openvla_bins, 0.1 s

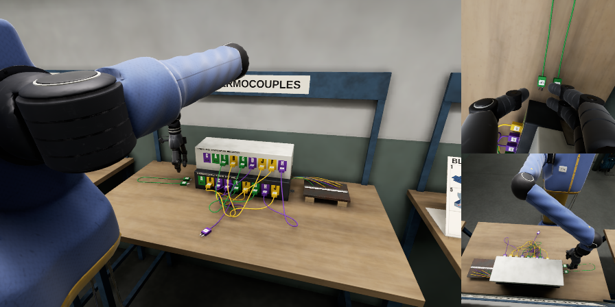R -258 62 1304, 6 92 39, 8 -39 92, 34, tips 0 -29 176, 15 28 178, -15 27 178. Base. Camera 667, -2 -92 -38

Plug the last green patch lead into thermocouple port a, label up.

128 137 133 128 132 130 56 128 128 128 128 128 128 128 128 128 128 128 128
